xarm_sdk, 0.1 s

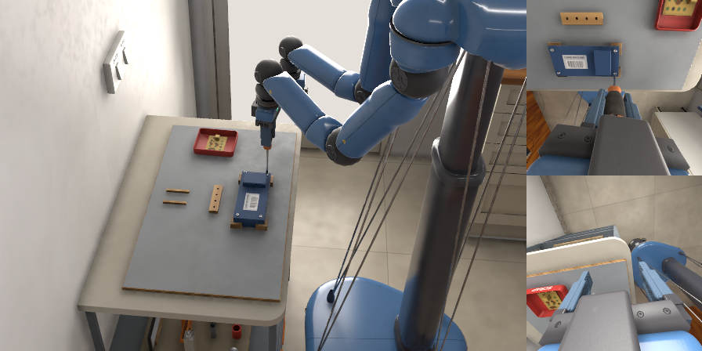R 312 -453 102, 0 0 -100, -100 8 0, 86. L 379 -181 194, 0 0 -100, -26 -96 0, 33. Base. Camera 376 1392 1468, 1 -74 -67, -100 -1 0
right.set_servo_cartesian([311.9, -453.3, 101.6, 180.0, 0.1, -94.8])
right.set_gripper_position(780)
left.set_servo_cartesian([379.0, -180.5, 193.7, -179.8, -0.1, -15.3])
left.set_gripper_position(294)
base.move(0.0, 0.0, 0.0)

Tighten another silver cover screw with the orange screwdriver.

right.set_servo_cartesian([312.1, -453.4, 101.8, 180.0, 0.1, -94.8])
left.set_servo_cartesian([379.1, -181.7, 194.4, -179.8, -0.1, 13.2])
left.set_gripper_position(0)
base.move(0.2, -0.1, 0.0)
